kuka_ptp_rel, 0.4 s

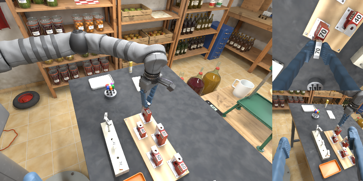R joints 33 49 34 144 -92 113 -55, 282 -210 1256, 33 85 -41, 89 -15 42, 124. L joints 90 19 -85 64 -131 115 -55, 654 119 989, 0 0 -100, -88 -47 0, 12. Camera 446 -298 1510, 24 68 -69, 96 -28 6

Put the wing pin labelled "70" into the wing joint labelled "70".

L: PTP_REL {A1 -0.32, A2 0.01, A3 -0.03, A4 -0.01, A5 0.00, A6 -0.37, A7 0.17}
L: GRIP(0.0)
